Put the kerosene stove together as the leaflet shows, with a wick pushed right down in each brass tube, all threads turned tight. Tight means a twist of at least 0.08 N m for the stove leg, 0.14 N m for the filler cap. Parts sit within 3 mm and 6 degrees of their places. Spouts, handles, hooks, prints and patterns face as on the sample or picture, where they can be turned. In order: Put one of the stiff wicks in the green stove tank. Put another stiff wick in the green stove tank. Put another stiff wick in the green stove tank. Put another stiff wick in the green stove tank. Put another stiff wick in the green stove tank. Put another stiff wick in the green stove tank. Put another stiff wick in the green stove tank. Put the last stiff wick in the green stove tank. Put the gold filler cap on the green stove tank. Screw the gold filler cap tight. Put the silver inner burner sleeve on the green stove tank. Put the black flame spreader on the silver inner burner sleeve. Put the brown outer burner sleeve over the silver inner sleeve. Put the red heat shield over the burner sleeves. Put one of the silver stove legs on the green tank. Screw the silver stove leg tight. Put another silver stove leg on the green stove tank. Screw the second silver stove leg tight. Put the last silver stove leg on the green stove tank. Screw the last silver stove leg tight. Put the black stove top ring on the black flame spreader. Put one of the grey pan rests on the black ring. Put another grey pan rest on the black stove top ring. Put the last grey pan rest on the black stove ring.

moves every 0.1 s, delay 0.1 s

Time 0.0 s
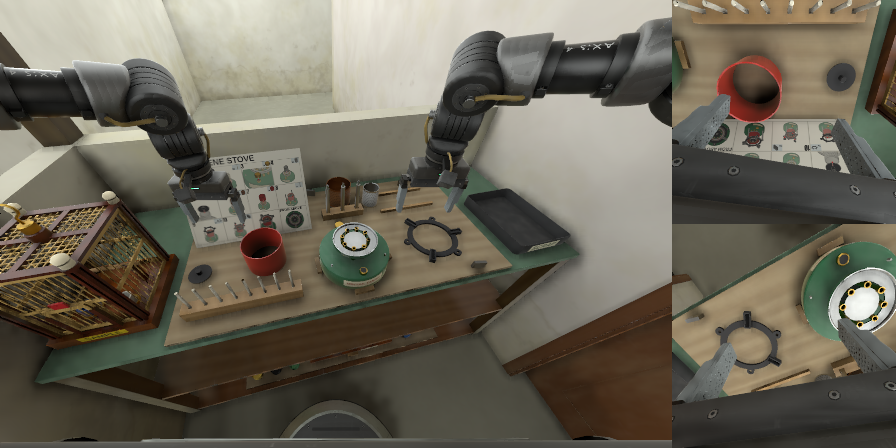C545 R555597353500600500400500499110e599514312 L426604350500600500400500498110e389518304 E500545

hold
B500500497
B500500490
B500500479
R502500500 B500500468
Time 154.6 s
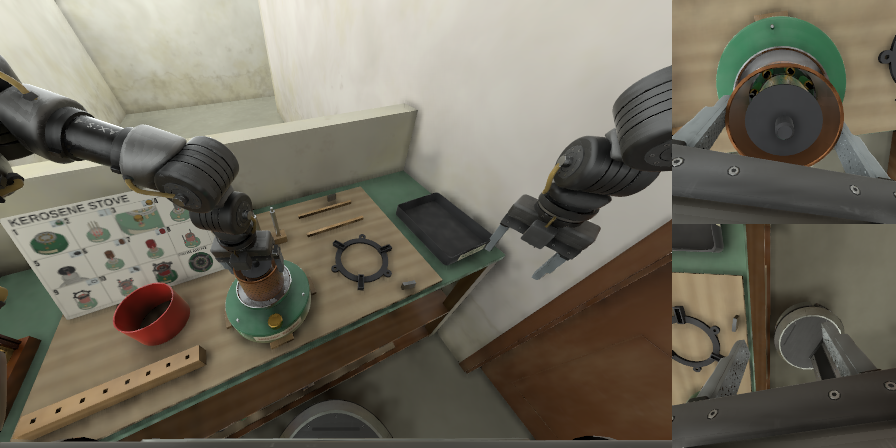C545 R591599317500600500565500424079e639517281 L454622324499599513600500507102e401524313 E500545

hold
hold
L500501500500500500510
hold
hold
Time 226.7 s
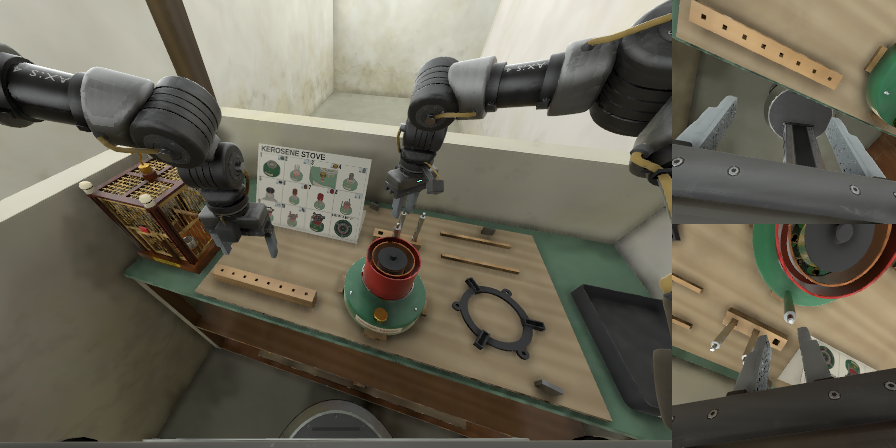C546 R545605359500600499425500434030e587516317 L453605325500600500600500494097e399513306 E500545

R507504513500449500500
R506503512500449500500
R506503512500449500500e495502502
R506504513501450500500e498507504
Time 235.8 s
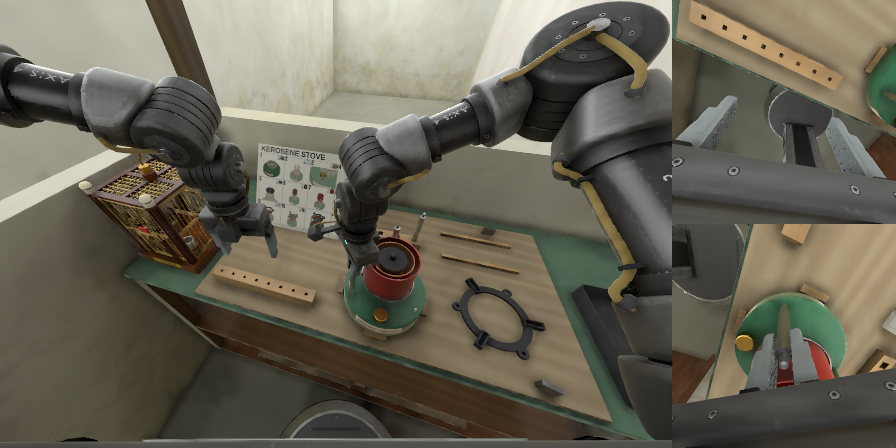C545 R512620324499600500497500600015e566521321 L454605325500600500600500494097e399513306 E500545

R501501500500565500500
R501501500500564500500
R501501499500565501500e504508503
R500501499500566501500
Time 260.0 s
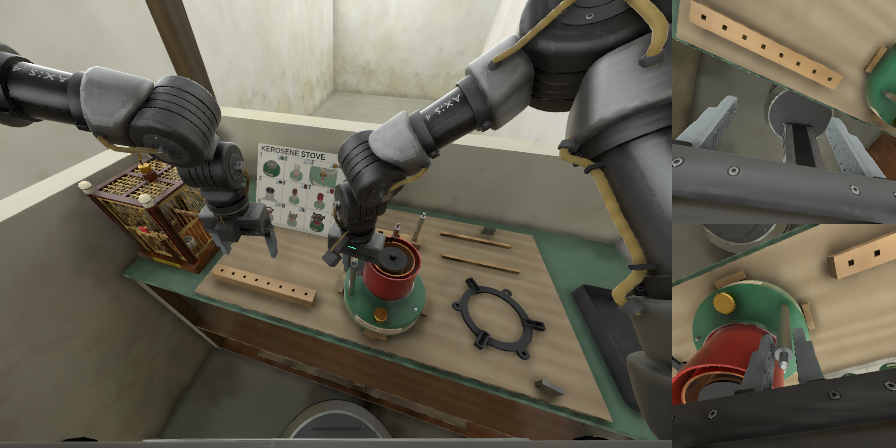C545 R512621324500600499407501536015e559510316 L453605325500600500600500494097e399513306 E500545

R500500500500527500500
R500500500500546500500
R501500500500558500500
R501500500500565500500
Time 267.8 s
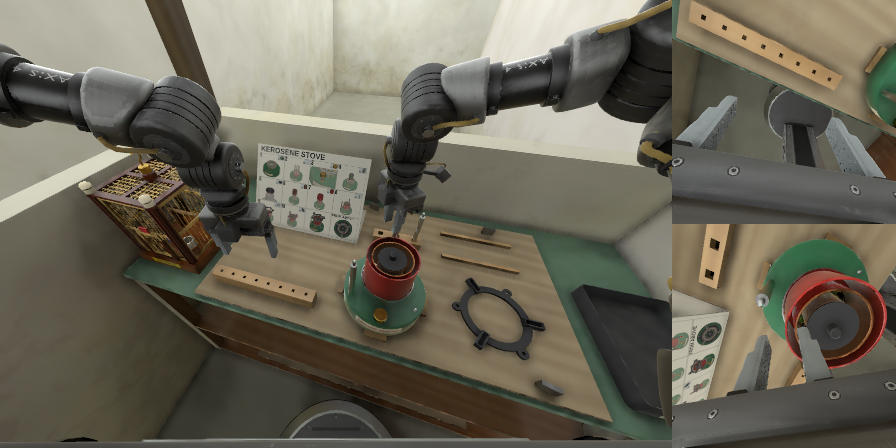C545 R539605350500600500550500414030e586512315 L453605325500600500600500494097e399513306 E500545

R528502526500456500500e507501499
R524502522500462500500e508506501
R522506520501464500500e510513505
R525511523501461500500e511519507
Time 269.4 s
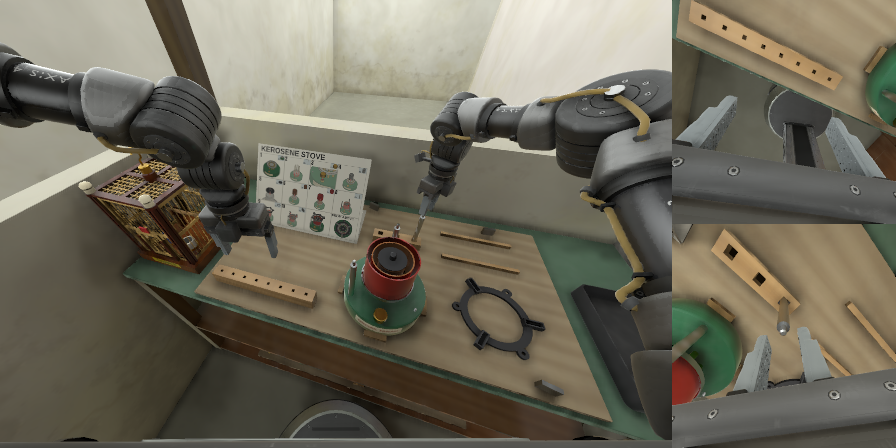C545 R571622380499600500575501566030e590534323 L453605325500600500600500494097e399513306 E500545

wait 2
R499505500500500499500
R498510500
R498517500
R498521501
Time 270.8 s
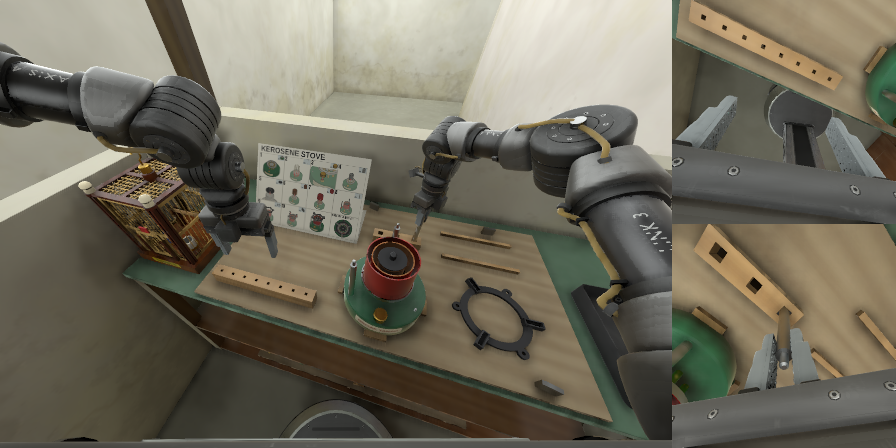C545 R570635381500600500575500566015e589544325 L454605325500600500600500494097e399513306 E500545

R500494499
R500487499
R500474499500499500500
R499464497500497500500
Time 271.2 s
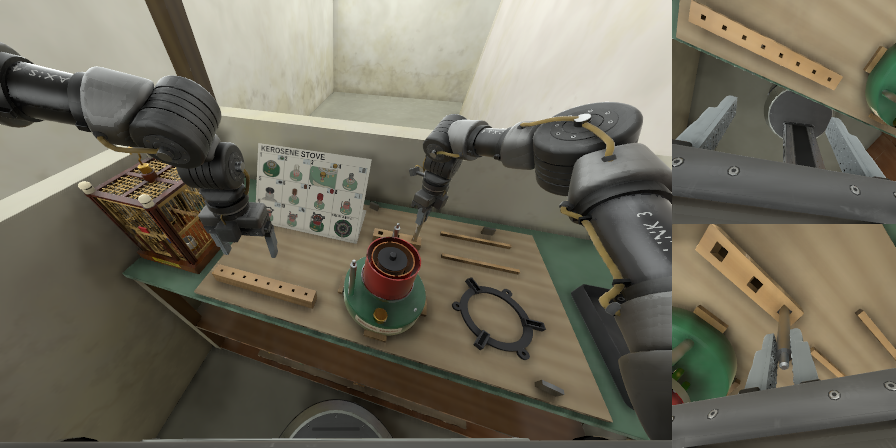C546 R570631380500600500575500566015e590541324 L453605325500600500600500494097e399513306 E500545

R497462488500490500500
R494467476500482500500
R491473460500471500500
R488476448500462500500
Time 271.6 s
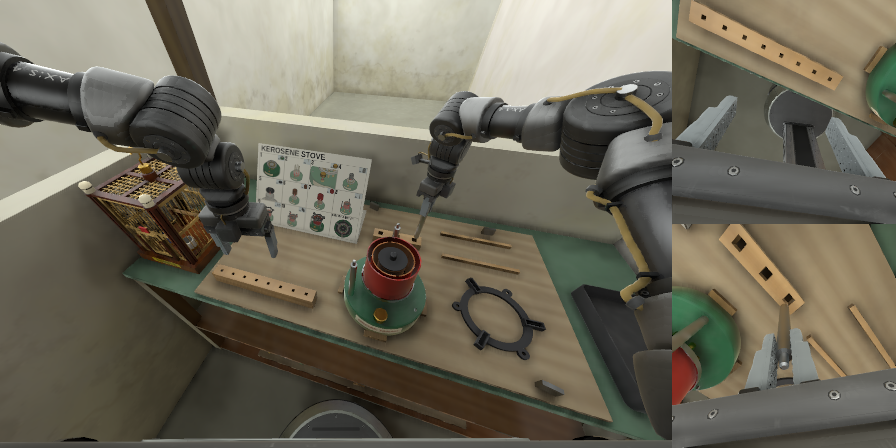C546 R569619375500600500564500577015e596530320 L454605325500600500600500494097e399513306 E500545

R486477439500455500500
R484477436499452500500
R483476434499450500500
R483477434499450500500e516472477
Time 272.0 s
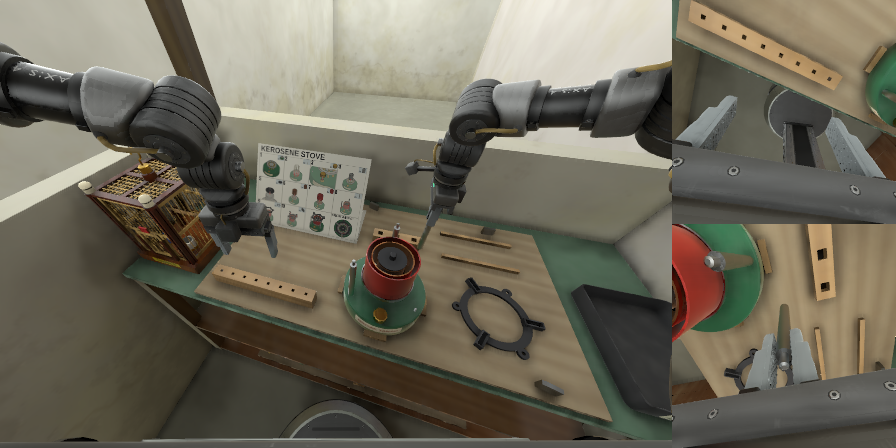C545 R563609349501600501502499600015e607519311 L453605325500600500600500494097e399513306 E500545

R484480436499451500500e512474479
R485485438499453500500e507478482
R487491445499458500500
R488497452499464500500
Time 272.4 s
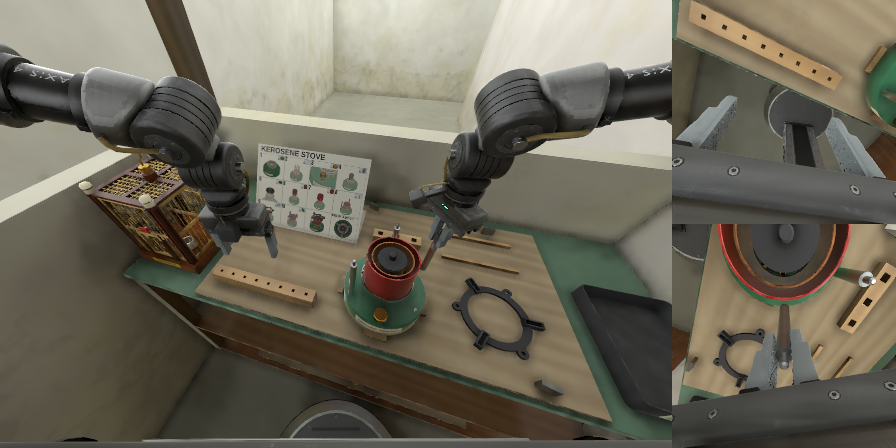C545 R558603328500600502449499586015e611510304 L453605325500600500600500494097e399513306 E500545

R491507463498472500500
R493517474499480500500
R496526487499490500500
R498530495
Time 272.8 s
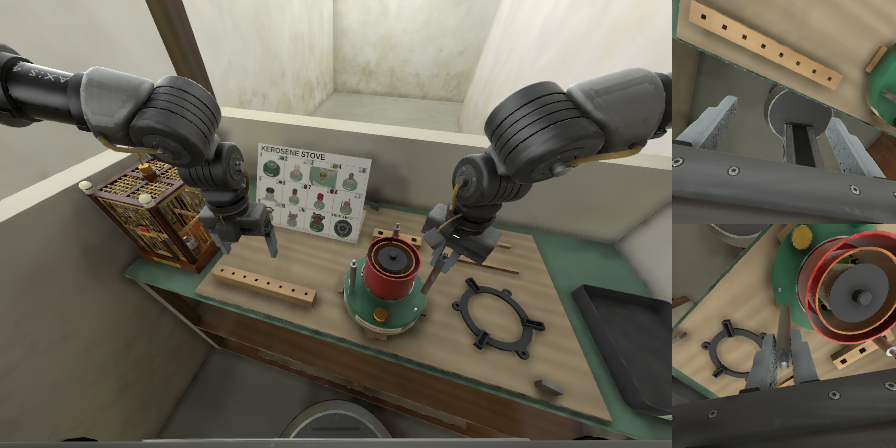C545 R555608315500600501422500563015e610512306 L453605325500600500600500494097e399513306 E500545

R500525499
R500517500500500500500
Re498503503
R500502499
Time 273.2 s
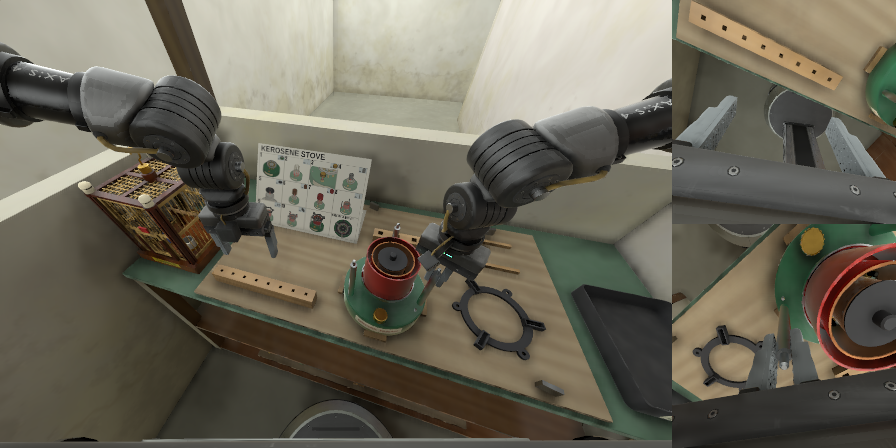C546 R555616314500600500422500563015e609518309 L453605325500600500600500494097e399513306 E500545

hold
hold
hold
R497502497
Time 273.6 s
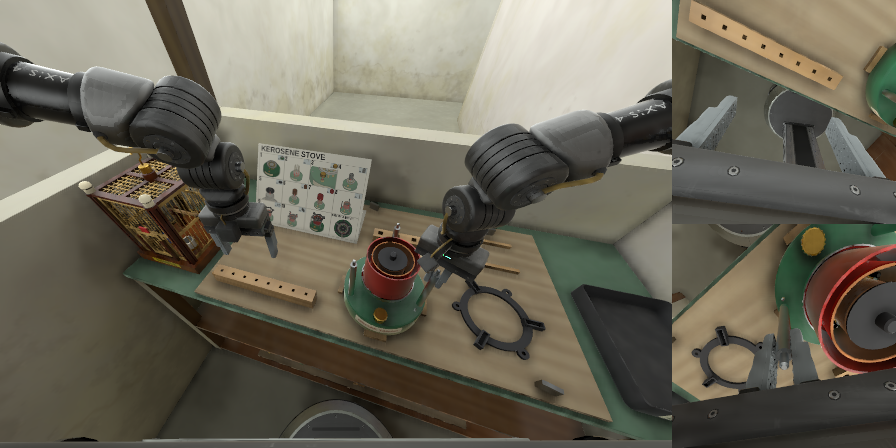C545 R555616314500600500422500563015e609517309 L453605325500600500600500494097e399513306 E500545

R494505494
R494508494499499500500
R496509497
R499509499499500501500
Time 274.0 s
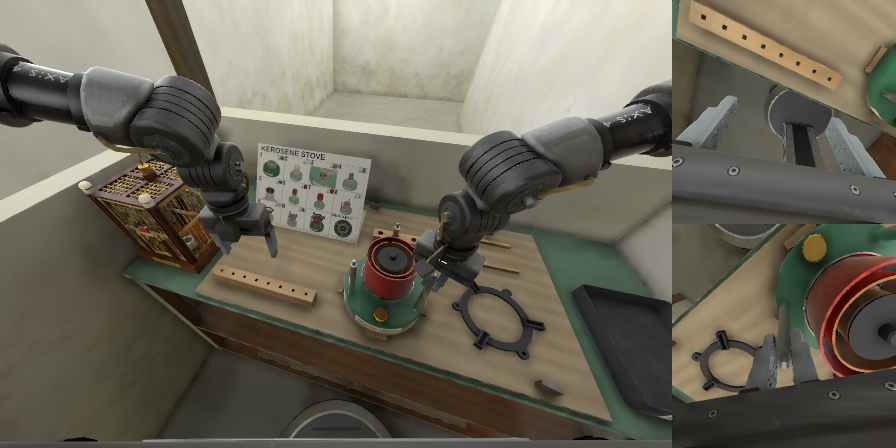C545 R553618313500600499422501562015e607519311 L454605325500600500600500494097e399513306 E500545

R500508500
R501505500
R500502500
hold
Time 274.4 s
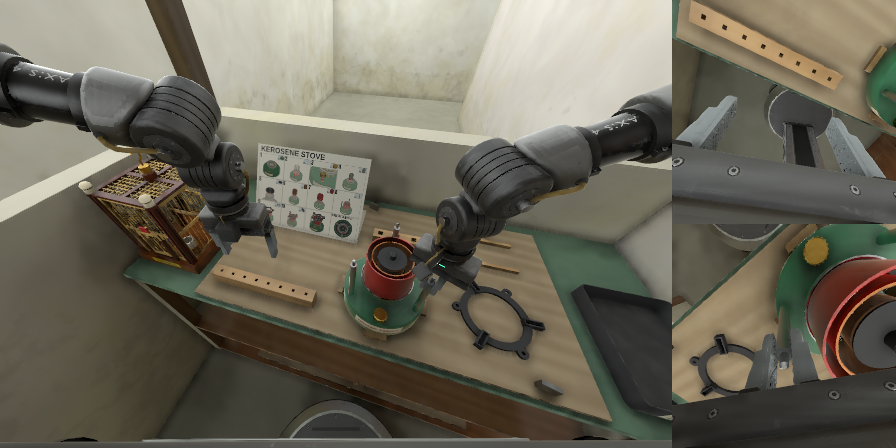C545 R553620313499600499422500563015e607521312 L453605325500600500600500494097e399513307 E500545

hold
hold
R501502501501513500500
R500502501500527500500e498498500
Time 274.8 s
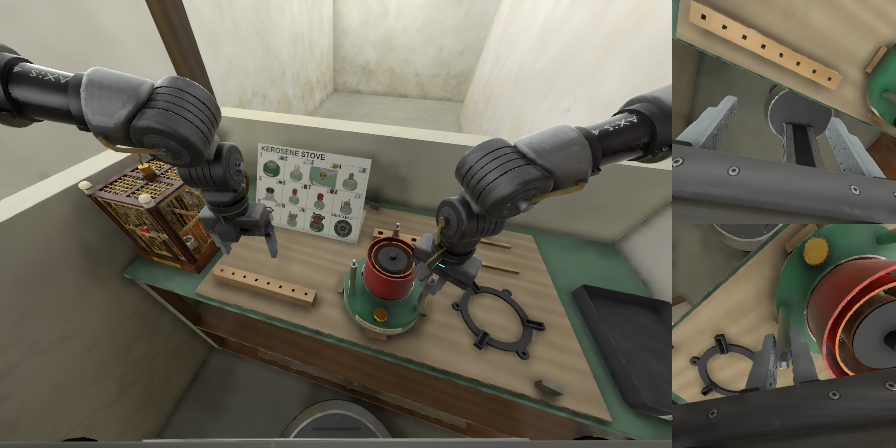C545 R553620313499600499428500569015e607521312 L453605325500600500600500494097e399513306 E500545

R500502501500545500500
R500502500500556500500
R501502500500562500500
R501502500500563500500e498498500
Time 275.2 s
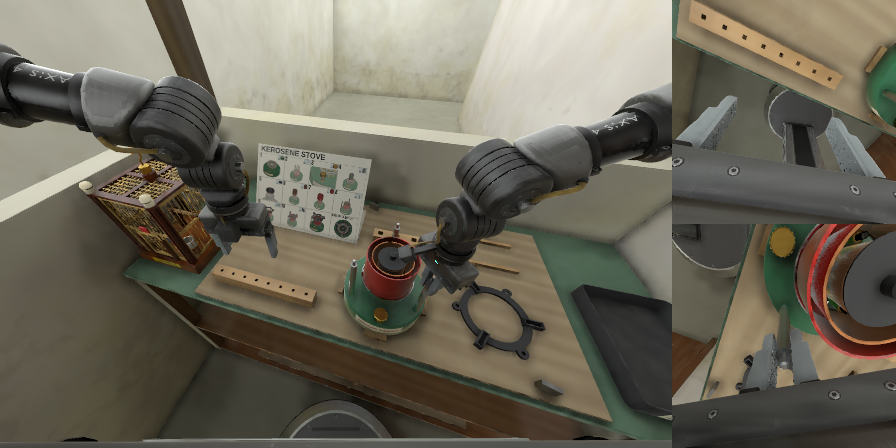C545 R553620313499600500481500598015e607520312 L454605325500600500600500494097e399513306 E500545

R501502500500564500500
R500502499500564500500
R500502499500564500500e497500501
R500502499499564500500
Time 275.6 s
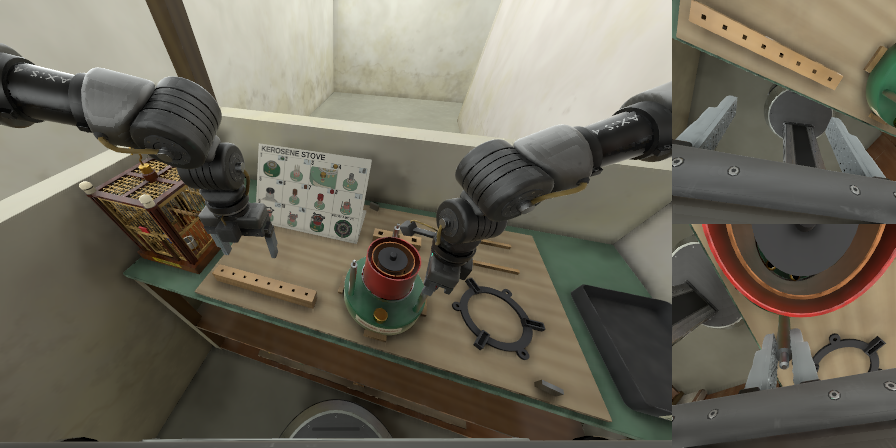C546 R553620313499600501568500573015e606519311 L453605325500600500600500494097e399513306 E500545

R500502499499563500500e497497500
R500502499500564500500
R500502499500564500500
R500502499500564500500e497499501
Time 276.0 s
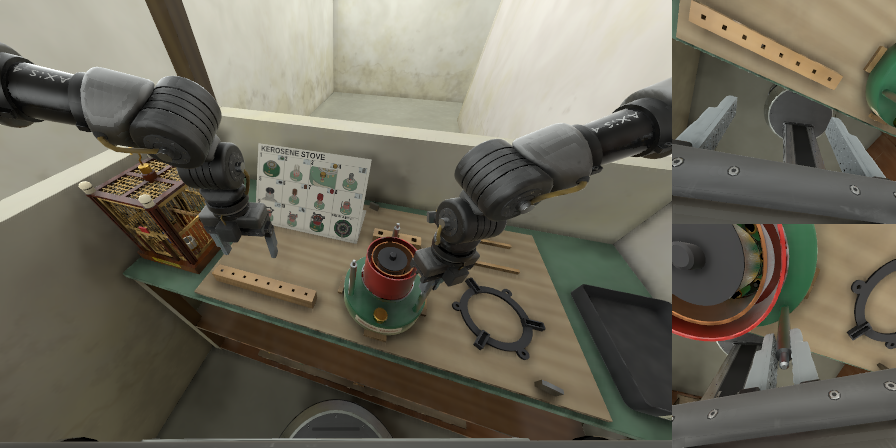C545 R553620313500600501600500499015e605518311 L453605325500600500600500494097e399513306 E500545

R499502498500565500500
R499502498500564501500
R499502499500564501500e497498500
R499502499500563501500
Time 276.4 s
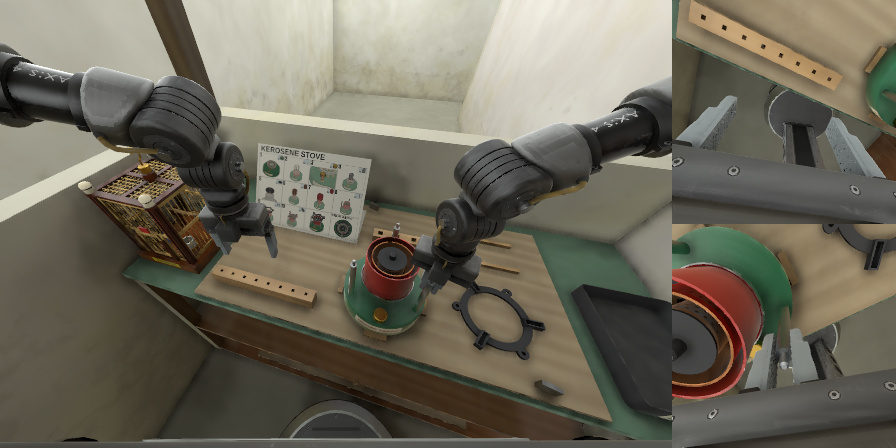C545 R553620313501600501566500425015e604517311 L453605325500600500600500494097e399513306 E500545

R498502499500563500500
R498502499500564501500
R498502499500564501500e498498500
R498502499500564501500
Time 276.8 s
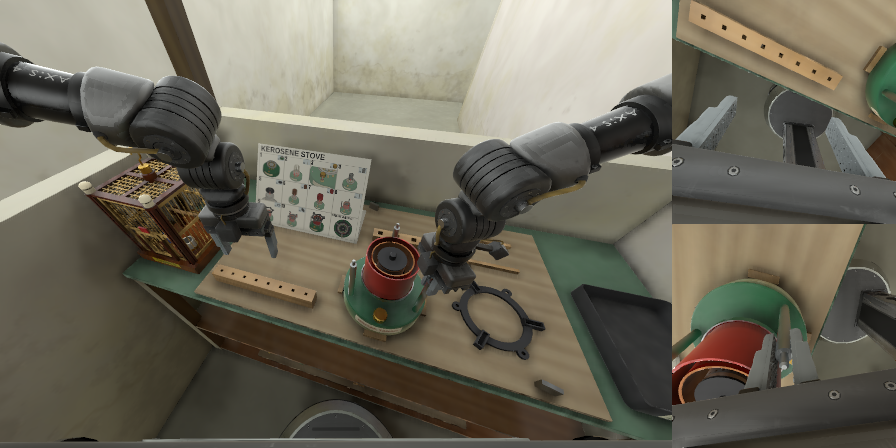C545 R553620313501600500499500400015e604517311 L453605325500600500600500494097e399513306 E500545

R498502500500563500500
R498502500500562500500
R498502500500553501500e498499500
R498502500500542500510
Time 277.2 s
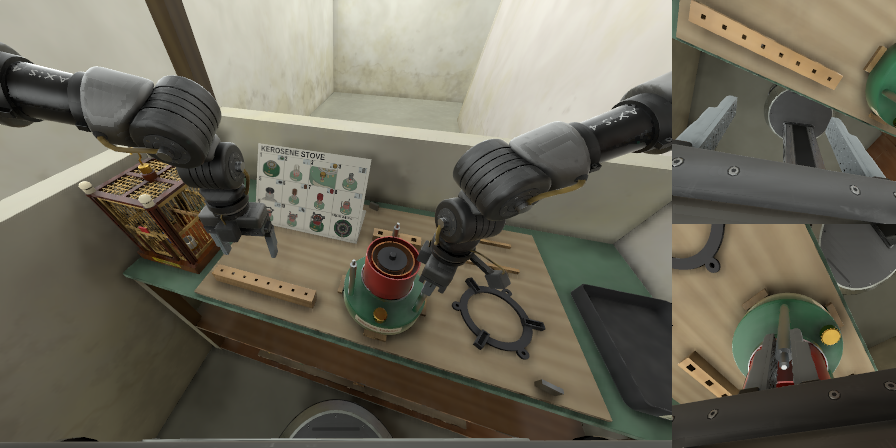C545 R553620313501600500428500430015e603516311 L453605325500600500600500494097e399513306 E500545

R499502500500526500508
R499502501500513500500
hold
hold
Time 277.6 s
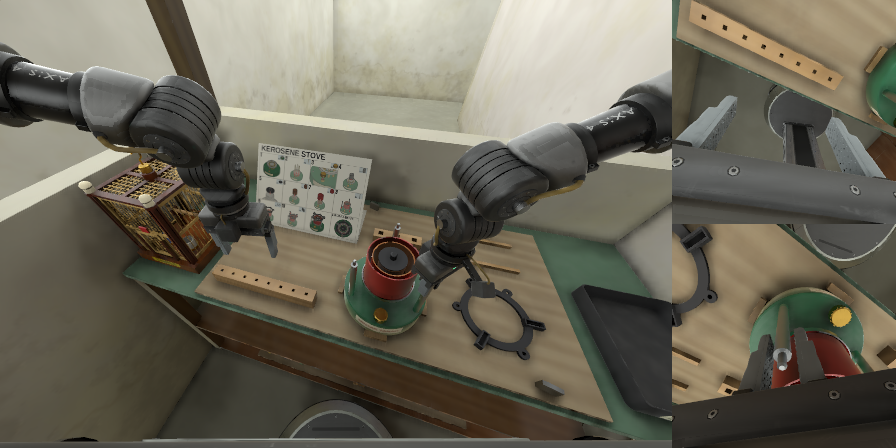C546 R553621313501600500414500449023e603516311 L453605325500600500600500494097e399513306 E500545

hold
hold
hold
hold
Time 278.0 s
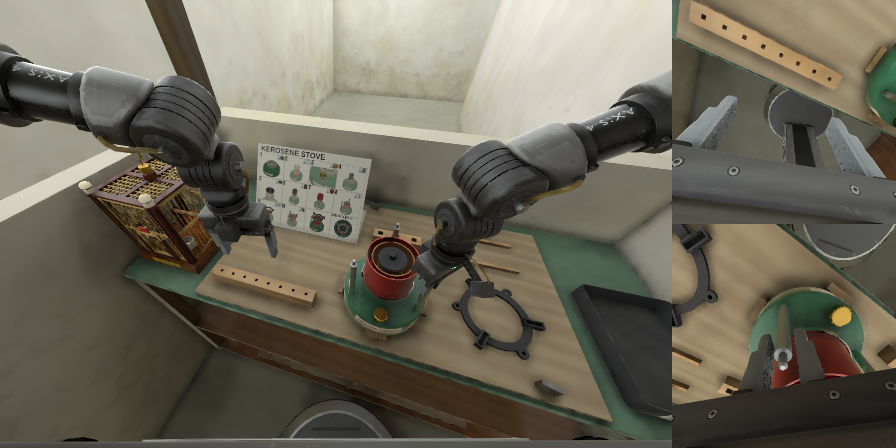C545 R553621313501600500414500449023e603516311 L454605325500600500600500494097e399513306 E500545

hold
R500499499500487500500
R500498499500472500500
R500499500500454500500
R500500500500442500500e501501500
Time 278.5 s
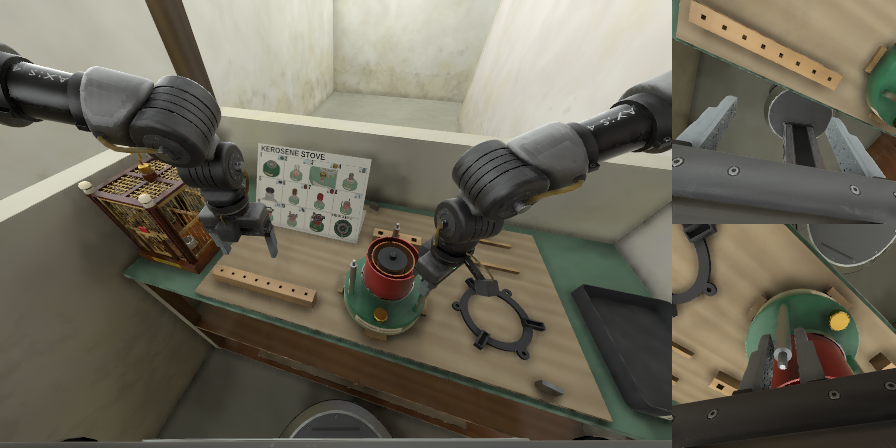C545 R553620312501600500428500431023e604516311 L453605325500600500600500494097e399513306 E500545

R500500500500436500500
R500500500500433500500
R500500500500434500500e501501500
R500500500500434500500
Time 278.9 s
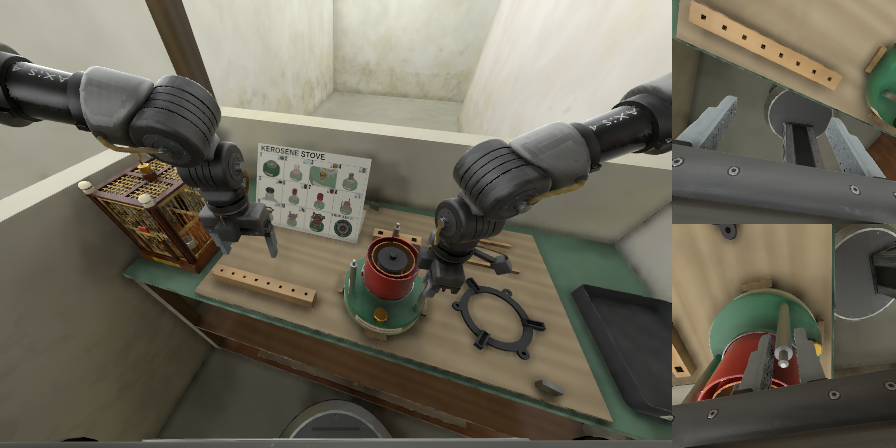C545 R553620313500600500503500400023e604517311 L453605325500600500600500494097e399513306 E500545

R500500500500434500500
R500500499500433500500e502502501
R500500499500433500500
R500499500501433500500
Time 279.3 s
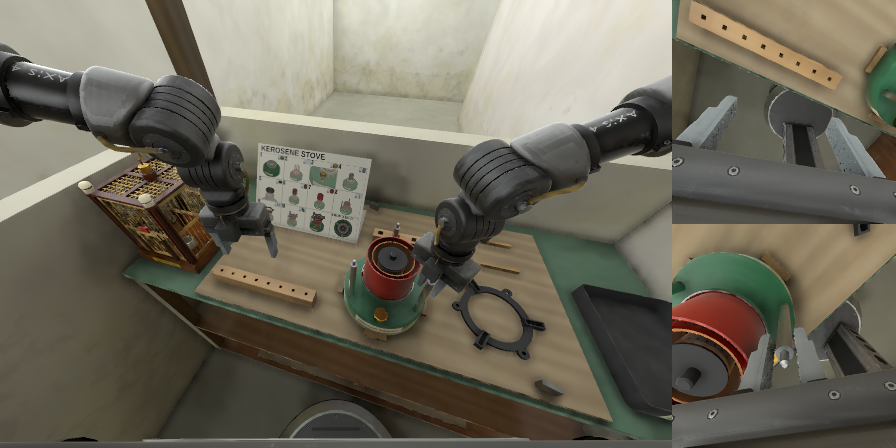C545 R553621312500600500585500447023e605518311 L453605325500600500600500494097e399513306 E500545

R500500500501433500500e502502500
R500500500500433500500
R500500500500434500500
R500500500500433500500e502502499
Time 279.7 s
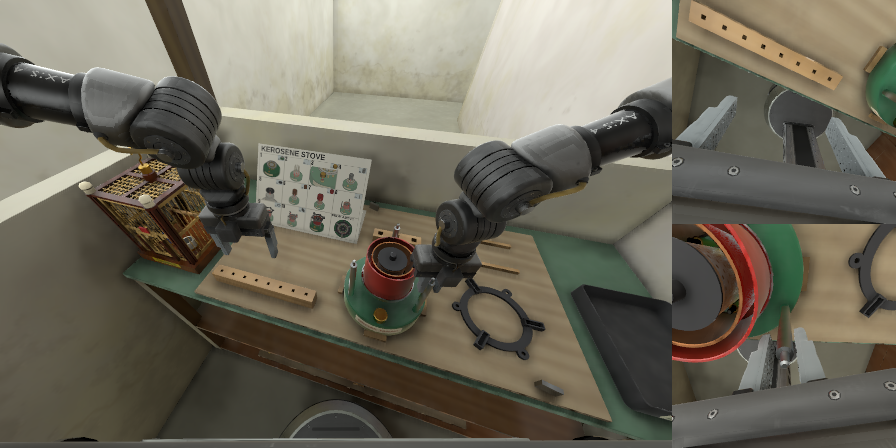C545 R553621312500600500598500521023e606519312 L453605325500600500600500494097e399513306 E500545

R501500500500434500500
R501500499500434500500
R500499500500434500500e502502501
R500500500500434500500
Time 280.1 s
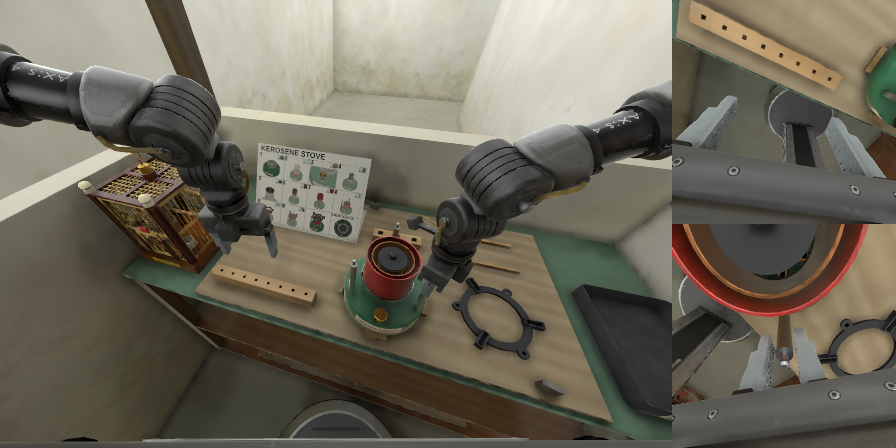C545 R553620312499600500547500588023e607520312 L454605325500600500600500494097e399513306 E500545

R500500500500433500500e499501501
R500501500500433500500
R500500500500434500500e500500500
R500500500500436500500
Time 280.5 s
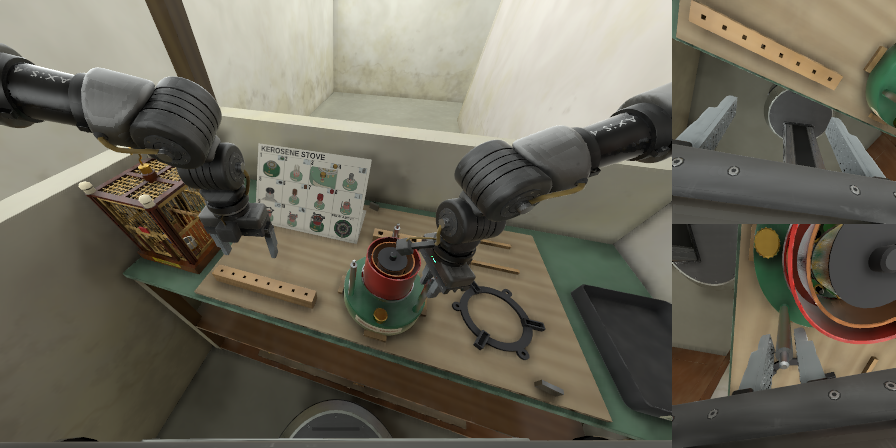C545 R553621312500600500462500592023e607521312 L453605325500600500600500494097e399513306 E500545

R500499500500444500500
R500499500500457500477
R500500500500474500500
hold
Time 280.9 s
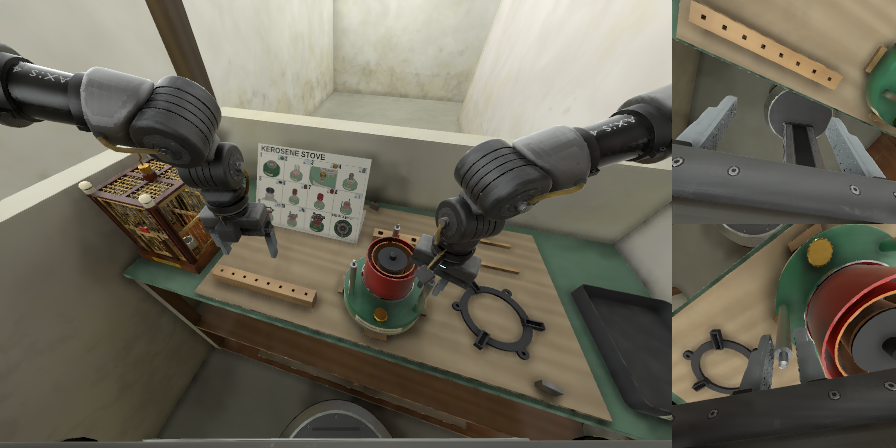C545 R553620313500600499412500547023e607521312 L453605325500600500600500494097e399513306 E500545

R500500499500509500500e499497499
R499500500500527500500
R499500500500545500500
R500500500500558500500e500498499
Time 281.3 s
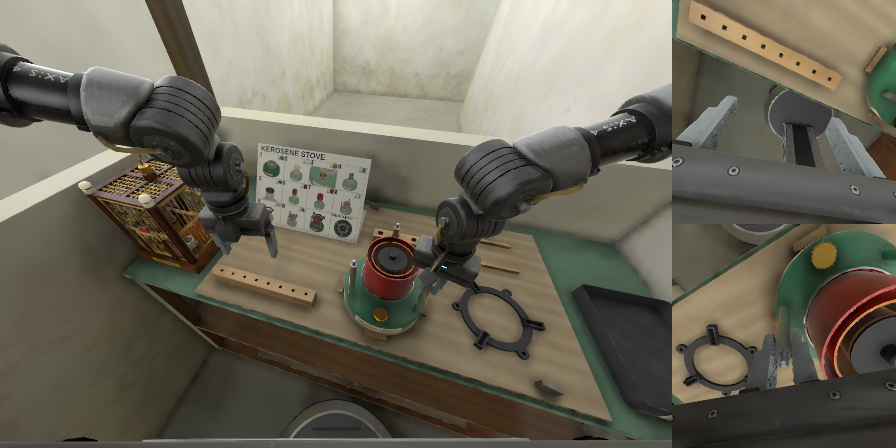C545 R553620313500600500421500561015e607521312 L453605325500600500600500494097e399513306 E500545

R500500500500565500500
R499500500500566500500e499498500
R499500499500567500500
R499500499500567500500e499496500
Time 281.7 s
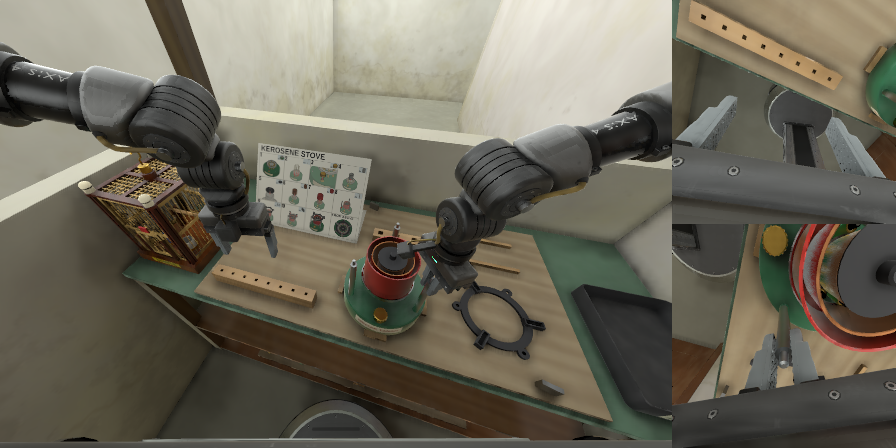C545 R553620313500600500493500600015e606520312 L453605325500600500600500494097e399513306 E500545

R499500500500567500500
R499500500500565500500e498496499
R499500500500566500500
R499500500500566500500e498497500
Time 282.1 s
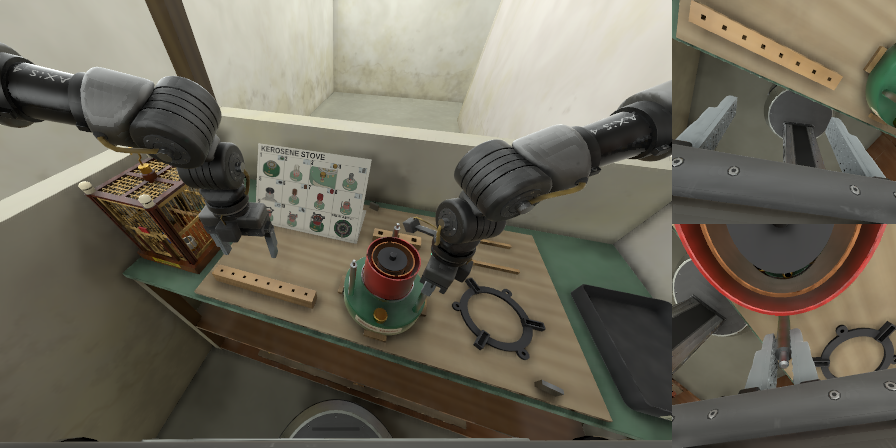C545 R553620313500600500572500570015e606519312 L453605325500600500600500494097e399513306 E500545

R499500500500567500500
R499500500500567500500e498496500
R499500500500567500500
R499500500500567500500
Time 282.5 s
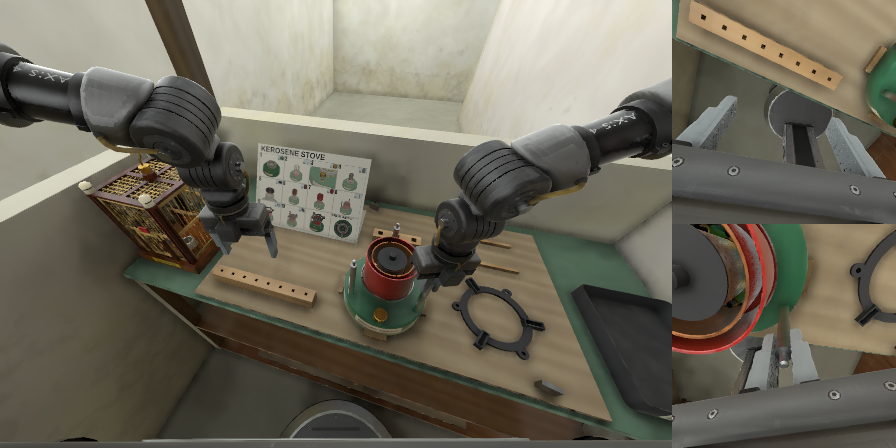C545 R553621313500600500598500478015e605518312 L453605325500600500600500494097e399513306 E500545

R499500500500567500500e498497500
R499500500500566500500
R499500500500566500500
R500500500500566500500e498498499
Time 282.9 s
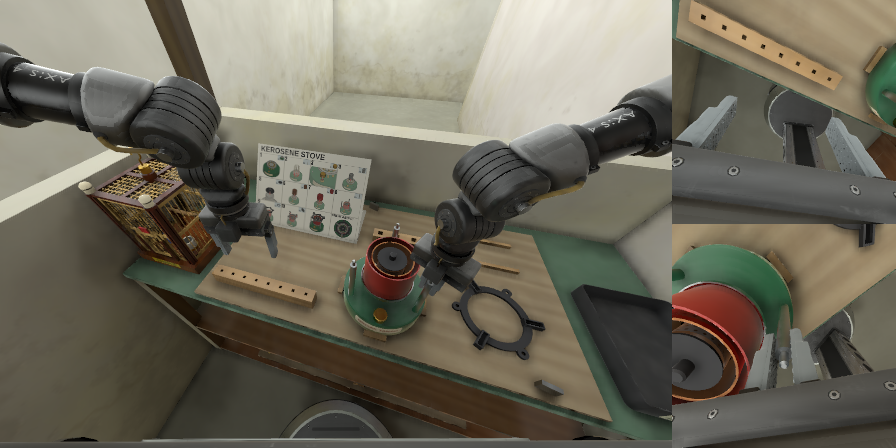C545 R553621313501600500555500416015e604518312 L453605325500600500600500494097e399513306 E500545

R500500500500566500500
R499500500500566500500
R499500500500567500500e498498500
R500500500500564500500
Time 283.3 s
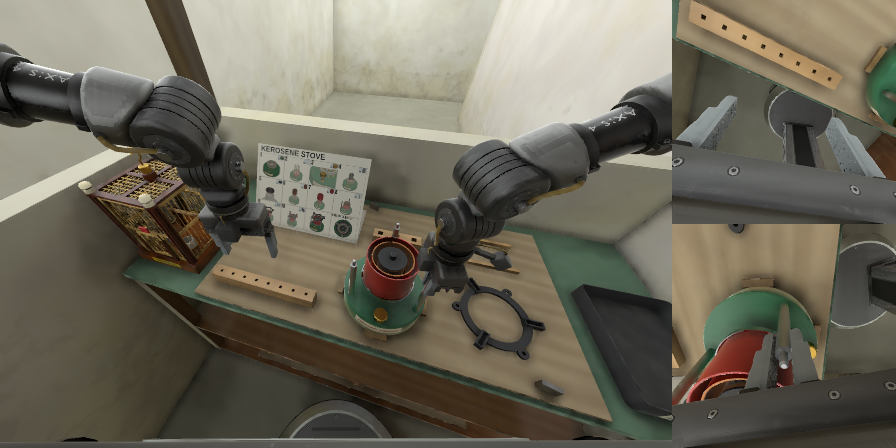C545 R553621313501600500460500408015e604517311 L453605325500600500600500494097e399513306 E500545

R499500500500555500500
R499500500500543500510
R500500500500527500508e499498499
R499500500500513500500
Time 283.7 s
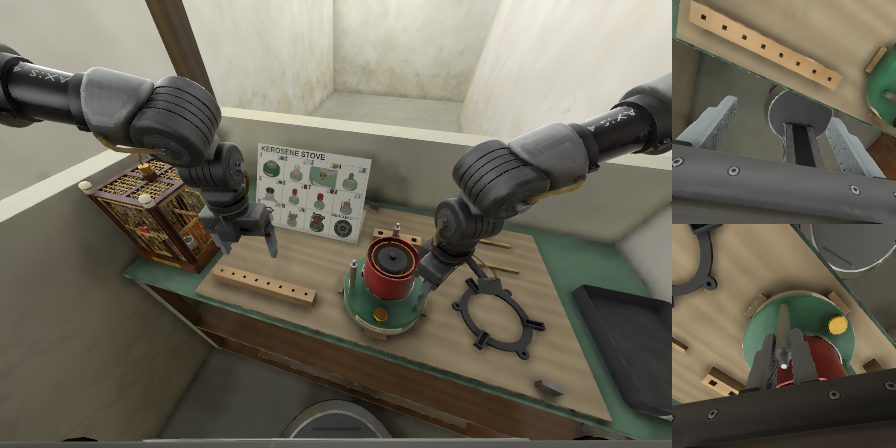C545 R553621313501600500417500444015e604516311 L453605325500600500600500494097e399513306 E500545

hold
hold
hold
hold
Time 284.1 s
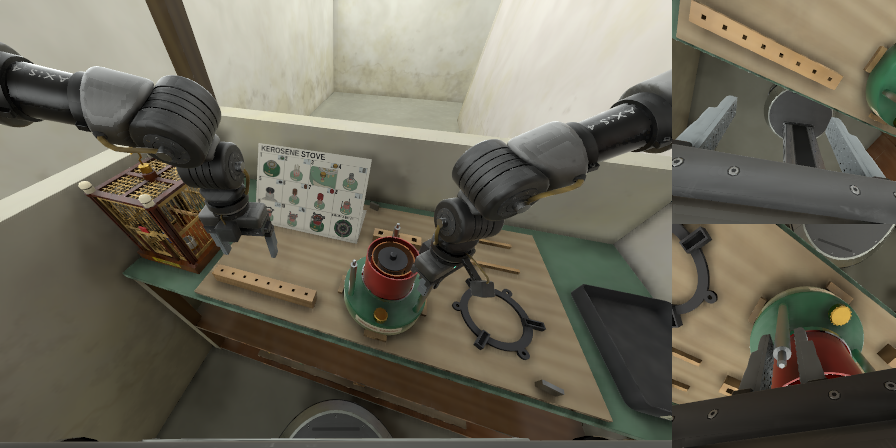C545 R553621313501600500414500450023e603516311 L454605325500600500600500494097e399513306 E500545

R501500499
hold
hold
R500500500
